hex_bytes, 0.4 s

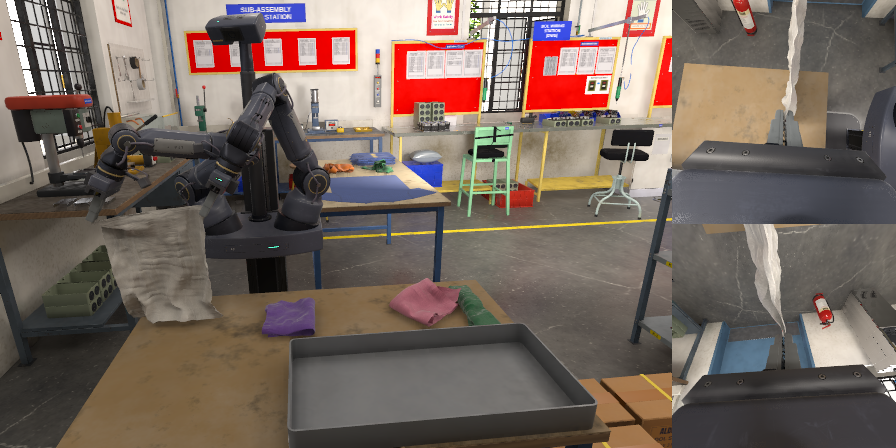R -644 323 1079, -49 87 -11, 12 -5 -99, 2. L -358 325 1106, -52 85 -11, -9 7 99, 2. Base. Camera 665, -1 32 95, 100 3 0

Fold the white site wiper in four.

8027F5803800800800FFF803808808800800800FFF800800800
